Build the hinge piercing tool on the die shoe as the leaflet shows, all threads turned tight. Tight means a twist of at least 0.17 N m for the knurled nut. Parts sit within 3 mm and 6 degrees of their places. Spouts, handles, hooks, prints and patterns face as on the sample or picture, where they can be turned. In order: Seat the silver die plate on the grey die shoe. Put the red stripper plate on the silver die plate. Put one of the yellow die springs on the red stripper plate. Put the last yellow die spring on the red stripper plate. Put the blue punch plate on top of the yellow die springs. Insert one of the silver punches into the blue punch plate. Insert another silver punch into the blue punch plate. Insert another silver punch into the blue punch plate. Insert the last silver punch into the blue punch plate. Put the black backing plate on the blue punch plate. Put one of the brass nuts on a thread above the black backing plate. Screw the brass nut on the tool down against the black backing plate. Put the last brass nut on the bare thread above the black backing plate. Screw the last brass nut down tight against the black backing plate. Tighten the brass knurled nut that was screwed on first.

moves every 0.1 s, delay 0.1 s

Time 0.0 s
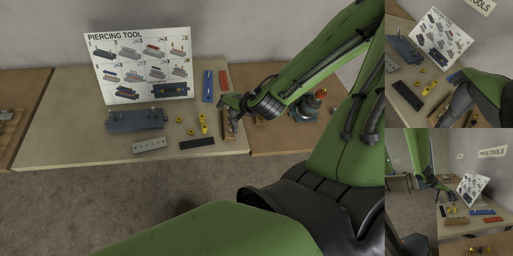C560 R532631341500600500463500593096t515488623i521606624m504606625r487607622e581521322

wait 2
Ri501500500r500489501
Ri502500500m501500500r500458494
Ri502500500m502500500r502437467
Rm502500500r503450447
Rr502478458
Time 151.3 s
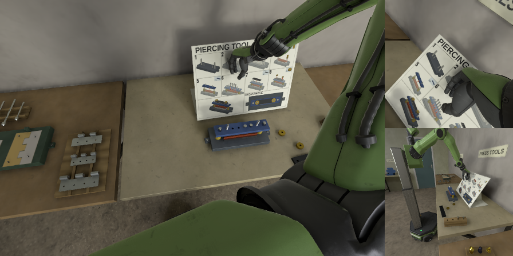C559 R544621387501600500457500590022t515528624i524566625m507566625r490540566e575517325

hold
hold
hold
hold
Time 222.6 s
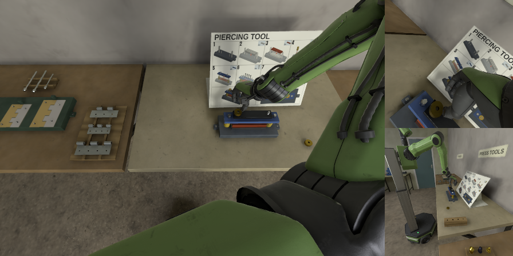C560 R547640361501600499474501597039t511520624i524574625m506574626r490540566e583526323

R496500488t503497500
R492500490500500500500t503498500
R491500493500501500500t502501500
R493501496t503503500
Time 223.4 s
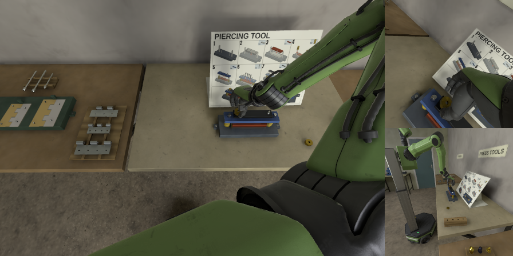C560 R544639356500600500474501597042t515517625i524574625m506574626r490540566e585527322

hold
R500499501t501504499
R500498501500499500500t501505499
R495498501500500500500
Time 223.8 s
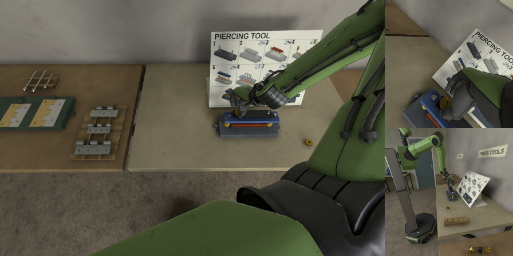C560 R545639356500600500473500596042t515518624i524574625m506574626r490540566e586527321

R490499502499501499500
R488500505499502499500t501506500
R488500508
R492500511500501499500t500507499
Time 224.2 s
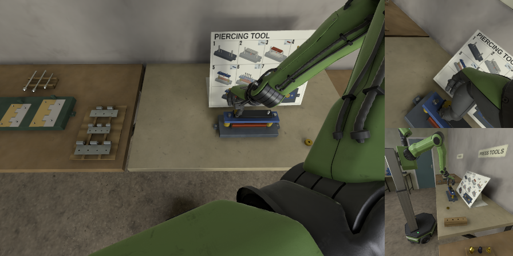C559 R541639357501600499475501597042t516517625i524574625m506574626r490540566e580525325

R496500513t499507499
R501500513t498506499
R504500512t497504499
R507500510t496502500
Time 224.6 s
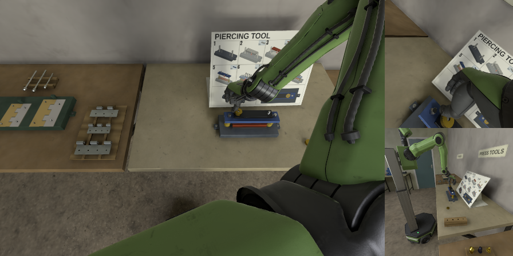C560 R540639362501600499475501597036t518523624i524574625m506574626r490540566e573523328

R510500508t495499500
R512500504t496497500
R512499500t499496501
R511499495500499500500t500494501
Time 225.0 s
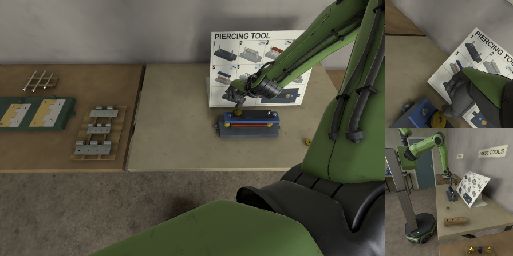C560 R544639365501600499475501597034t514525623i524574625m506574626r490540566e576524326

R510499492500498501500t501494501
R507500489t501494501
R504500487500499500500t501493501
R499500486500499500500t502493500
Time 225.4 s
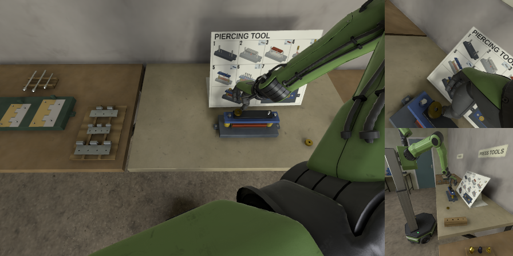C560 R547639362500600500473500596037t513522624i524574625m506574626r490540566e585526321

R495499487t502494500
R492500489t503496500
R490500493500501499500
R488501497500502499500t501503500
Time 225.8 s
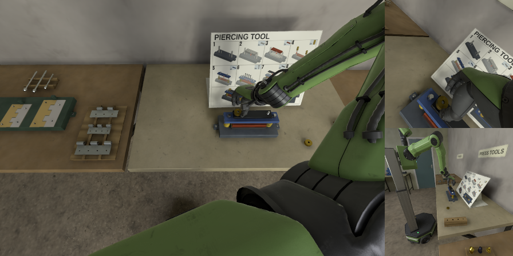C560 R546639357500600499473501596044t515515625i524574625m506574626r490540566e588527320

R488501501t500504500
R488501504500501500500t500505500
R490500507499501500500t500505500
R493499510500501499500t500506499
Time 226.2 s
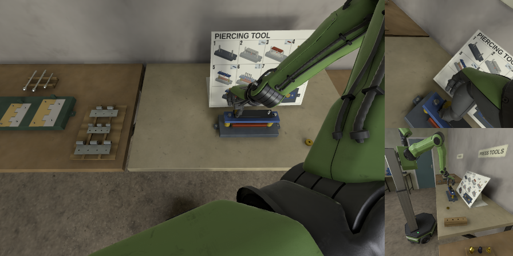C560 R541639357501600499475501597044t515515625i524574625m506574626r490540566e579525325

R496500513500501499500t499507499
R500500514t498507499
R504499513t497506499
R508499511
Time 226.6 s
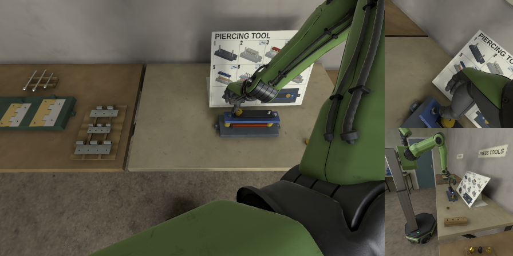C560 R540639362501600499476501597039t518521624i524574625m506574626r490540566e573523328

R511499508t495502500
R513499504t495499500
R513500500500499500500
R512500496t497496501
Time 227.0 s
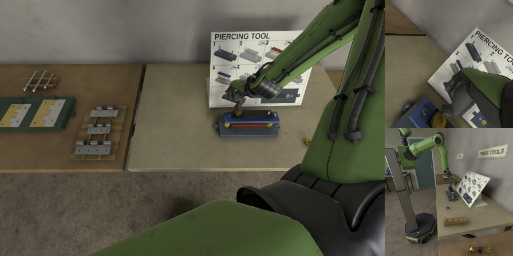C560 R544639365502600499476502597034t515525624i524574625m506574626r490540566e575525327

R510500492501498501500t498495501
R507499489501498501500t500495501
R504500487501498501500t501494501
R500500487t502495500
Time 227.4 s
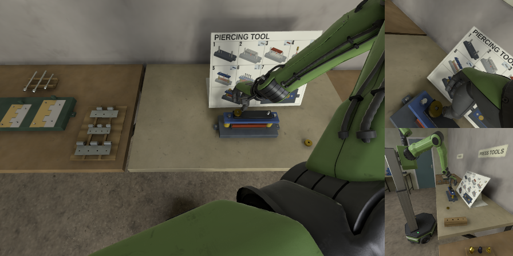C560 R547640361501600499473501596038t512521624i524574625m506574626r490540566e584526322

R496500489t502496500
R492500491t503498500
R490501494500501500500t502500500
R488501497499502500500t502502500
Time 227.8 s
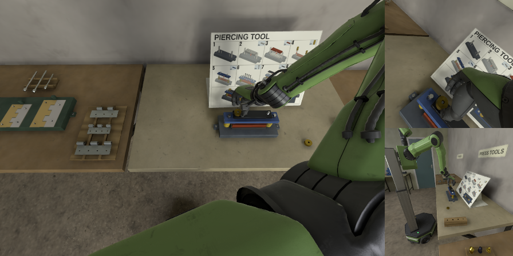C560 R546639357501600500473500596043t513516625i524574625m506574626r490540566e587527321

R488501500t502504500
R488500504499501499500
R489500507500501499500t502506500
R492500511500501499500t502506499
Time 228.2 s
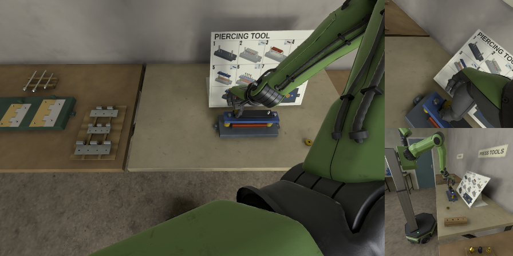C560 R541639357501600499475502597044t515515625i524574625m506574626r490540566e579525325

R496499513t501507499
R501500513500501500500t499507499
R504500512
R508499510t497503500
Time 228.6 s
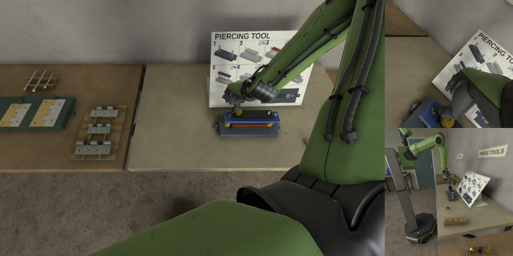C560 R540639362501600499476502597038t519521624i524574625m506574626r490540566e572523328

R510499508t495501500
R512499504500499500500t495499500
R513500500t495497500
R513500496500499500500t496496500
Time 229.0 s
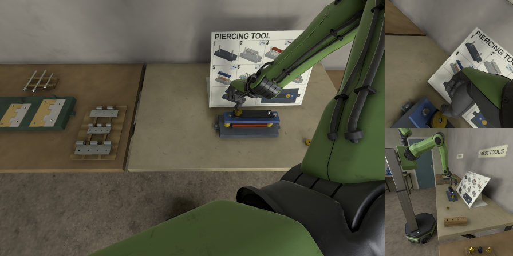C560 R544639365501600499475501597034t516525624i524574625m506574626r490540566e576524326

R510500492500498500500t497494500
R507499489t498493501
R504499487501499501500t500493501e518505490
R499499487t501494501e514505491
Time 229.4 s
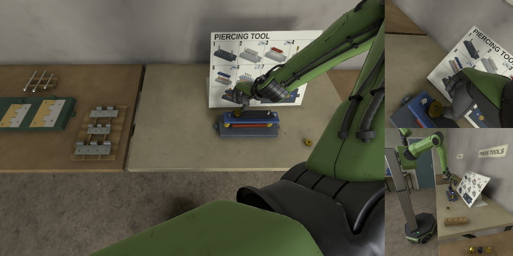C560 R547640361501600499474501596039t512521624i524574625m506574626r490540566e584527322

R496500488t502497500e506503496
R493500490499500500500t503498500
R491500493t503500500
R493500496t502502500
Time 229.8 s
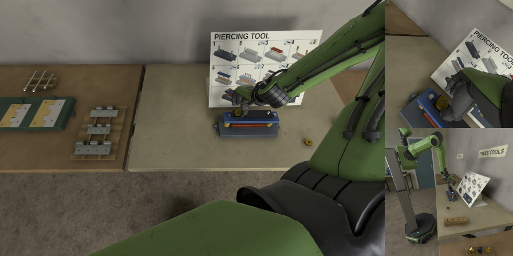C560 R546639357500600499473500596043t514516624i524574625m506574626r490540566e587527320

R497500499500501499500t502504500
hold
R500500501500500500500t501504500
Rt501505500
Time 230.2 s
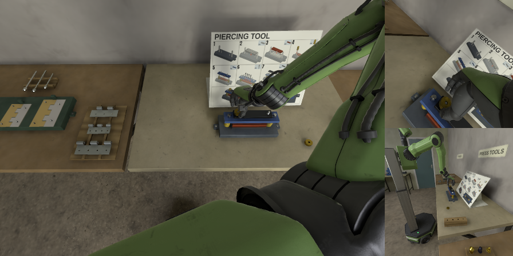C560 R545639356501600499474501597042t515517625i524574625m506574626r490540566e585527322

hold
Rt501505500
Rt501506499
R499500501
R495500501500501499500t500506499
R490500502500502499500t500506499
R488500505t501507499
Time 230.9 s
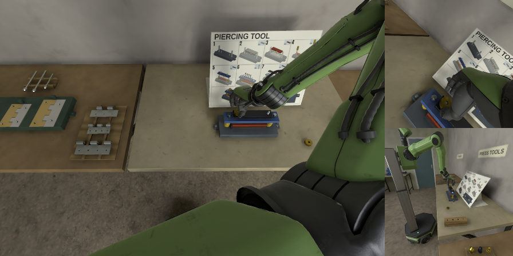C559 R544639356501600499474501597042t515518624i524574625m506574626r490540566e583526323

R489500509
R492500512500501500500t501508499
R496500513t499507499
R500500513
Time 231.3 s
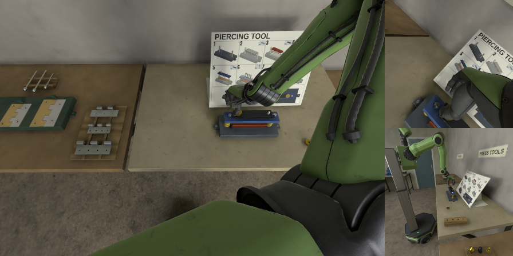C559 R540639359501600499476502597039t517520624i524574625m506574626r490540566e574524328

R504500512t497503500
R508500510t496500500
R510500508
R512500504t496497500
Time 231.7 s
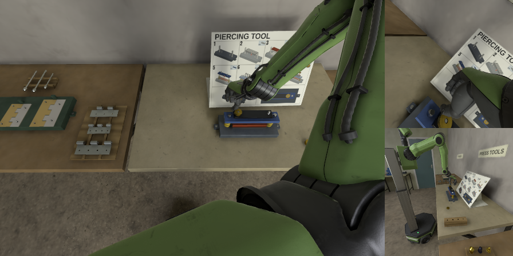C560 R541640363501600498477502597034t517525624i524574625m506574626r490540566e573524328

R512500500t497496501
R511500496500499500500t498495501
R509500492500498500500t499494501
R507499489t500494501
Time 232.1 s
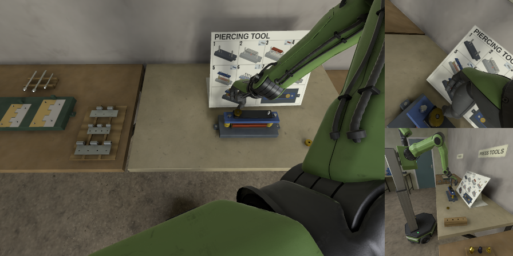C560 R546640364501600499476501597036t513524624i524574625m506574626r490540566e579525325

R504499487501499501500t501494501e519505489
R500500487501499501500t502494500
R496500488t503495500
R492499491t503498500
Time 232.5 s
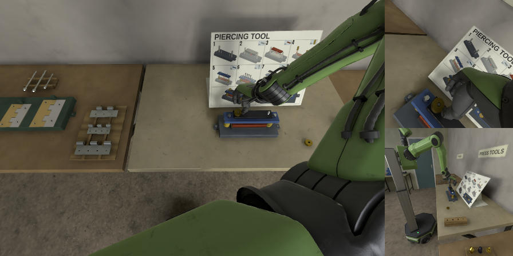C560 R547640359500600500474501597041t512518625i524574625m506574626r490540566e587527321

R490500493499501499500t504499500
R493501496t503501500
Rt502502500
Rt501504500
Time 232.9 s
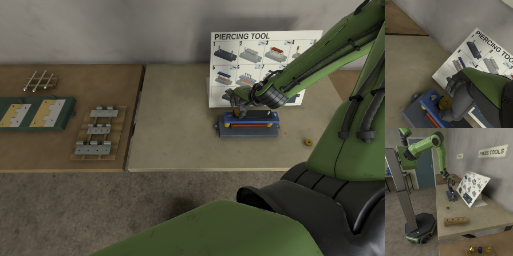C560 R545640356501600499474501597044t516515625i524574625m506574626r490540566e584527322

Rt500505500
hold
Rt500505499
R500500501500500500500
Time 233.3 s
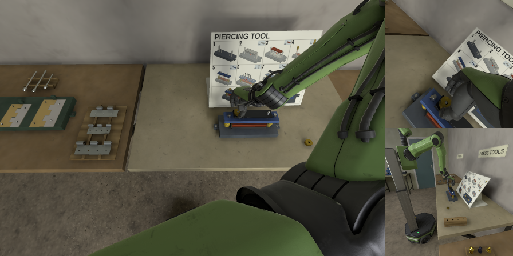C560 R545640356501600499474501597043t516516625i524574625m506574626r490540566e584527323

Rt499506499
R497499501
R492499501500501499500t499506499
R489500503t499507499
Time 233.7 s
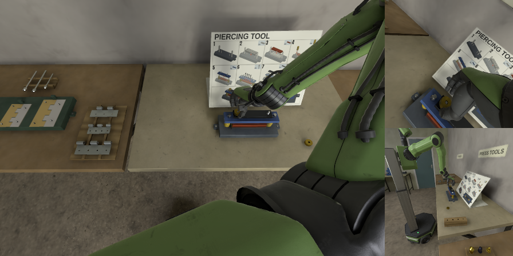C559 R544640356501600499475501597042t515517624i524574625m506574626r490540566e581526324

R488500507
R490500510500501500500
R494500513t500507500
R499500514t499507500
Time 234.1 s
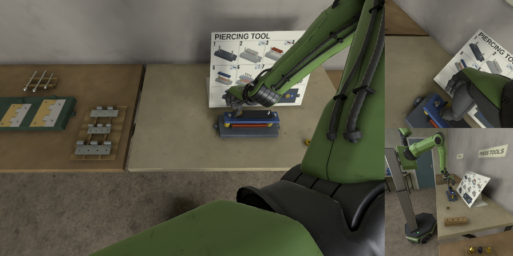C559 R540640358502600498476502597041t516518624i524574625m506574626r490540566e574524328

R503499514
R507499512t497503500
R510500509t496500500
R512500505t495498500
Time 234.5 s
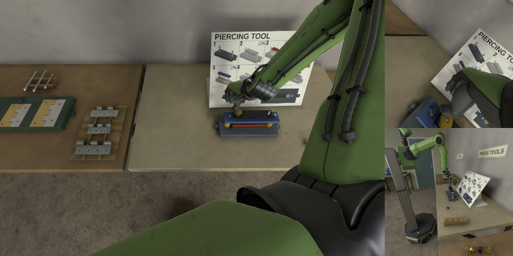C560 R541640363502600498476502597034t518525624i524574625m506574626r490540566e572524328

R512500501t496496500
R512500498t496495500
R511500494500499500500t497493500
R508499490500498501500t498493500
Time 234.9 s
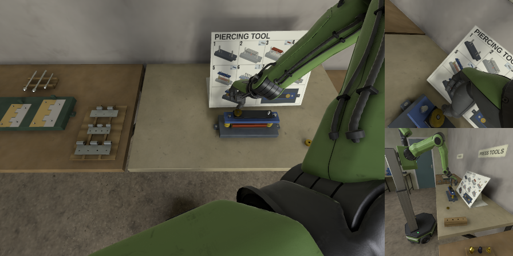C560 R545640364501600499476501597034t514525624i524574625m506574626r490540566e578525325

R505499487t500492500
R501499487501499500500
R497500488t502496501
R493500491t503500501
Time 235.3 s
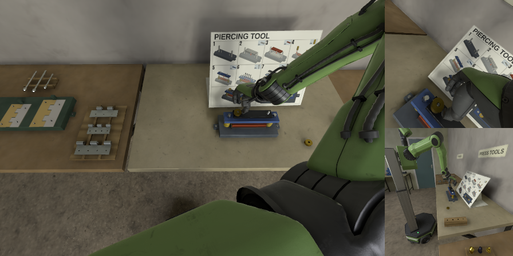C560 R547640360500600499474501597041t512518624i524574625m506574626r490540566e586527321

R491500492499501500500t502502501
R489500495499501500500t503504500
R488500499499501499500
R488500503500501499500t503504500
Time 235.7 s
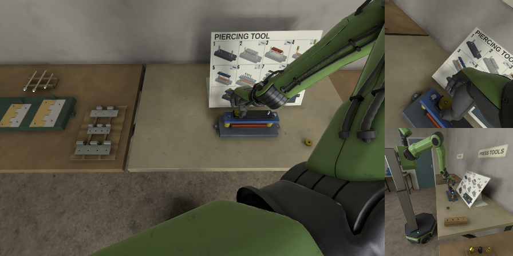C560 R544640356501600499475501597043t514516625i524574625m506574626r490540566e584527323

R488500507500502499500t503505499
R491500511t501506499
R495500512t500506499
R499500513
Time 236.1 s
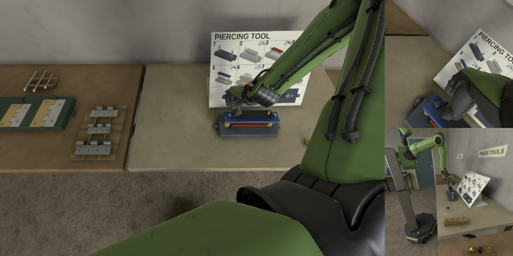C560 R540640358502600499476502597041t517518624i524574625m506574626r490540566e574524328

R503500512t498503500
R503499511t496502500
R499499509
R496499506t496499500
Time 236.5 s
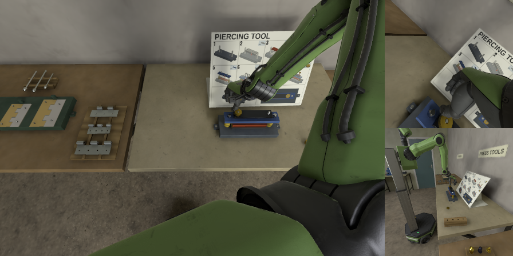C560 R540640363502600499477502597036t517523624i524574625m506574626r490540566e571524329

Rt499497500
R499500500500501500500t500497500
hold
Rt501499500
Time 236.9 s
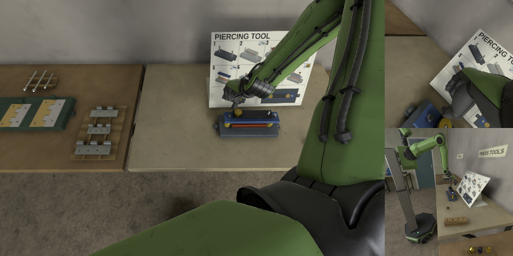C560 R539640365502600499477502597039t514520624i524574625m506574626r490540566e568523330

R500498500
R499491500e500492500
R500483499e499483500
R500475499e501476499
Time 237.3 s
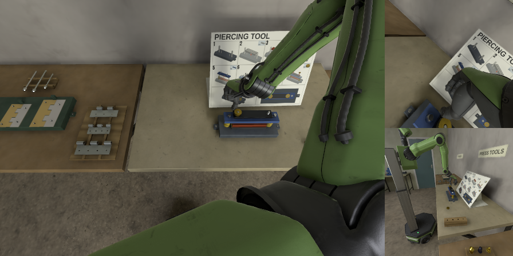C560 R539640365501600499477502597039t515520624i524574625m506574626r490540566e568523329

R500472499e505475497
R500470500e506474496
R500473500e503476498
R499478500e498478501
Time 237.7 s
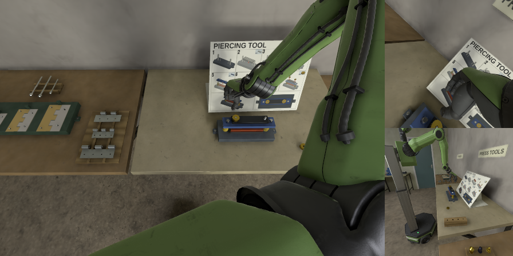C560 R539639365501600499477501597039t515520624i524574625m506574626r490540566e570523329

R499485500e493482504
Re495490503
R500498500
hold
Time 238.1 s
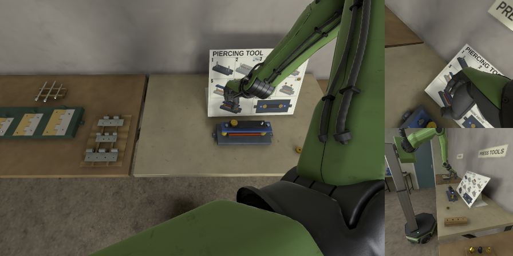C560 R539640365502600499477502597039t515520624i524574625m506574626r490540566e569524330

hold
R500500500
R500500500
R506501497
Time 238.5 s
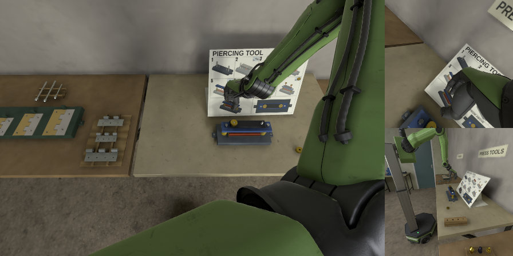C560 R539640365502600499477502597039t515520624i524574625m506574626r490540566e568523330

R515503494499499499500
R526505490
R535508488
R542512486500500501500
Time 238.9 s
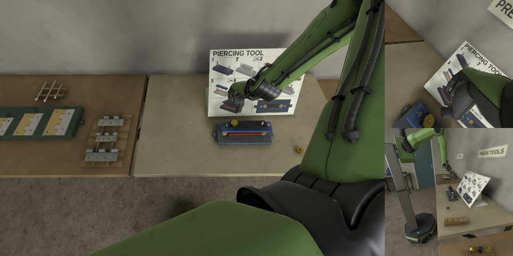C560 R545641362502600498476502597039t515520624i524574625m506574626r490540566e578526326

R547516486500499501500
R549519491501497502500
R550520497500495502500
R550520501500493502500
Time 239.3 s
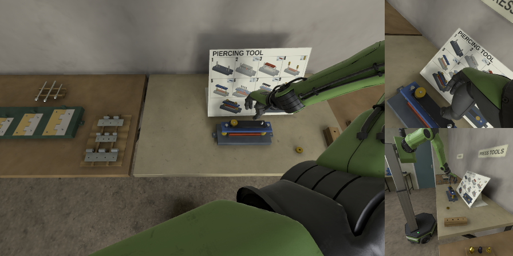C560 R566649358500600499473501596039t515520624i524574625m506574626r490540566e607542304

R551518502499492502500
R551516497497491502500
R551513490496491503500
R549512482496492503500
